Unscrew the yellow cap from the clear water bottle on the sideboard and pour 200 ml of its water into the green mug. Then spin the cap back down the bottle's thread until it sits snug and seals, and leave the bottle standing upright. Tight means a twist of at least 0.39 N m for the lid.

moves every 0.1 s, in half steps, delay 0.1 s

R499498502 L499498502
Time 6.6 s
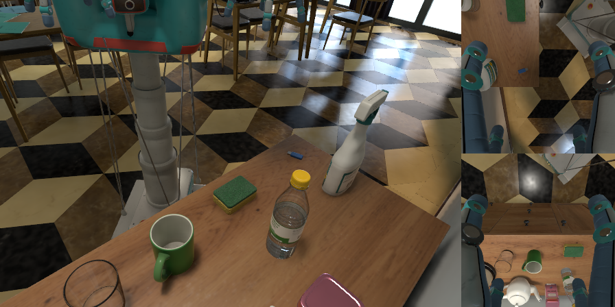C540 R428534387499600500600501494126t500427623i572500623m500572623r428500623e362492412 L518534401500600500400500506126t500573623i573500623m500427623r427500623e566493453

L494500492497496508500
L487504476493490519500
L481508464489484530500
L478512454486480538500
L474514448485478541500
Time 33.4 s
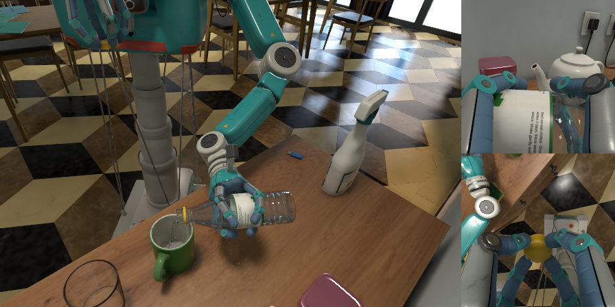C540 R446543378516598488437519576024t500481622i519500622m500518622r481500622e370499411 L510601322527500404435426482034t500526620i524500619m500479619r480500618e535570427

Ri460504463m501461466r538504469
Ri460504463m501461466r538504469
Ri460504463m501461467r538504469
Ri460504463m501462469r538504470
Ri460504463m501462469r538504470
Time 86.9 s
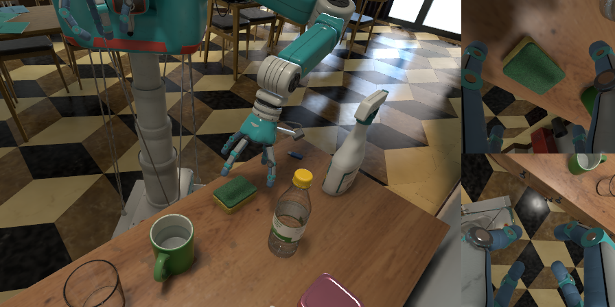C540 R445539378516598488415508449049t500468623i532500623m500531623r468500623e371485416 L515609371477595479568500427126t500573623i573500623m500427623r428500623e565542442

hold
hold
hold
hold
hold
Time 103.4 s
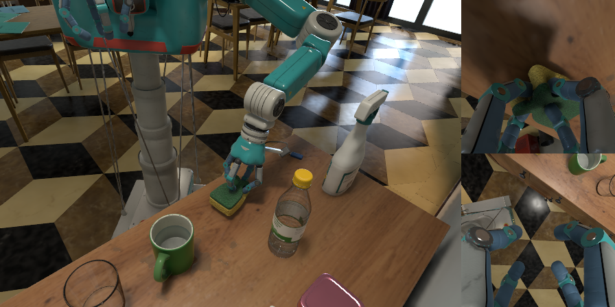C540 R445539378516598488415508449049t500468623i532500623m500531623r468500623e371485416 L511623370480595478576501435029t500522623i514500623m500480623r480500621e560553440

L515506512500518500500
L512512508500514500500
L506516506
L501516503500502500500
L499510502
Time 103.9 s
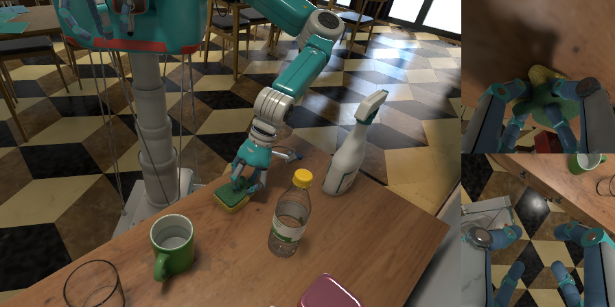C540 R445539378516598488415508449049t500468623i532500623m500531623r468500623e371485416 L514626372477595481567501426029t500522623i514500623m500480623r480500620e561553442

L499504502
hold
hold
L500498500
hold
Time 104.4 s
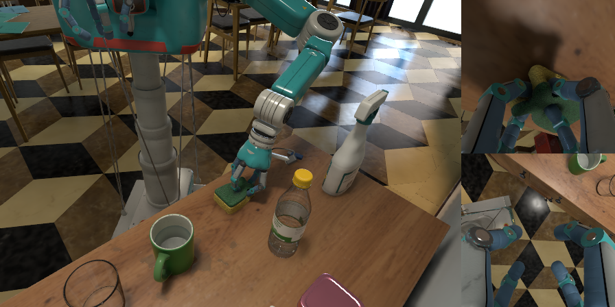C540 R445539378516598488415508449049t500468623i532500623m500531623r468500623e371485416 L514627372477595481567501425029t500522623i514500623m500480623r481500620e561554442

hold
hold
Li486500493
Lt500495498i493500496m500510496r501500500
Lt500509500i511500500m500493499r488500502
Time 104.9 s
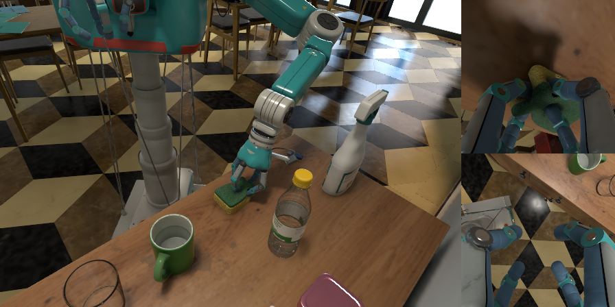C540 R445539378516598488415508449049t500468623i532500623m500531623r468500623e371485416 L514627372477595481567501425029t500522623i514500623m500480623r481500620e561553442

Lt500520501i526500501m500479500r478500503
Lt500519500i527500500m500479499r477500502
Lt500515499i523500498m500482498r477500501
Lt500507499i510500499m500490499r482500500
L499498502t500501500m500497500r487500500
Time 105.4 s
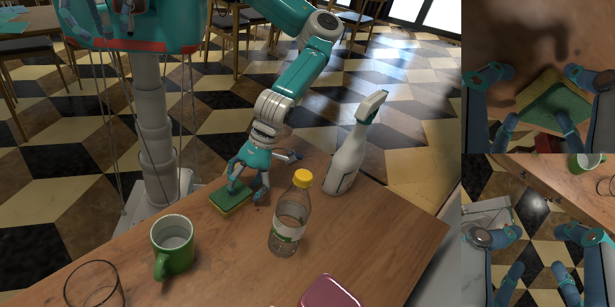C540 R445539378516598488415508449049t500468623i532500623m500531623r468500623e371485416 L514627372477595481567501425077t500546623i544500623m500456623r457500623e561553442

L499496502t500498500i499500500r492500500
L499480502m500502500r496500500
L499460502t500499500r504500500
L498438506m500501500r507500500
L496424511r507500500
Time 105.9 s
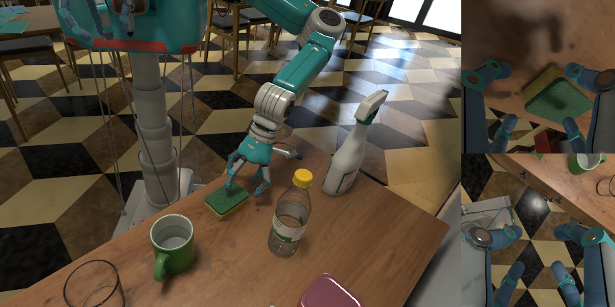C540 R445539378516598488415508449049t500468623i532500623m500531623r468500623e371485416 L514622372477595481567501426076t500545623i545500623m500455623r449500623e562551442

L498414518
L494410528
L493412531
L494422530
L495434526
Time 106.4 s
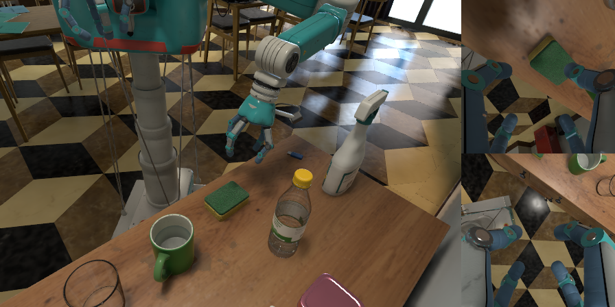C540 R445539378516598488415508449049t500468623i532500623m500531623r468500623e371485416 L513599378477595481567501426076t500545623i545500623m500456623r455500623e568539445

L496446522
L497466514
hold
hold
hold
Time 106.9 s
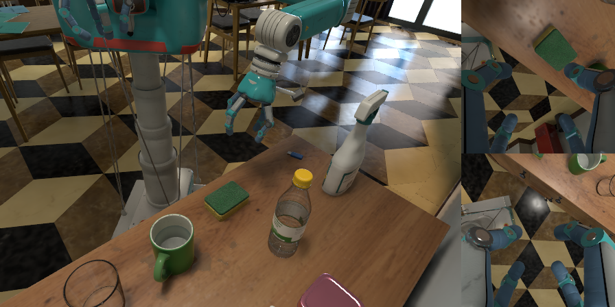C540 R445539378516598488415508449049t500468623i532500623m500531623r468500623e371485416 L512590382477596481567501426076t500545623i545500623m500456623r455500623e570532448

L499498502
hold
hold
hold
hold
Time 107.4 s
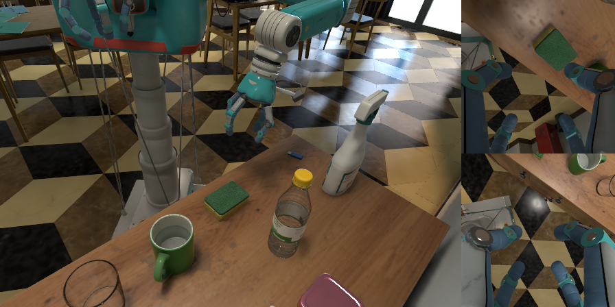C540 R445539378516598488415508449049t500468623i532500623m500531623r468500623e371485416 L512590382477596481567501426076t500545623i545500623m500456623r455500623e570532448

hold
hold
hold
hold
hold
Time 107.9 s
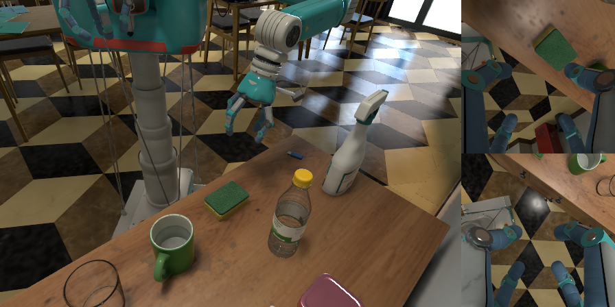C540 R445539378516598488415508449049t500468623i532500623m500531623r468500623e371485416 L512590382477595481567501426076t500545623i545500623m500456623r455500623e570532448

hold
hold
hold
hold
hold
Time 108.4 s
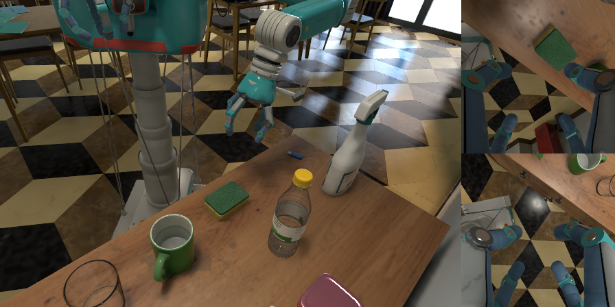C540 R445539378516598488415508449049t500468623i532500623m500531623r468500623e371485416 L512590382477595481567501426076t500545623i545500623m500456623r455500623e570532448

done
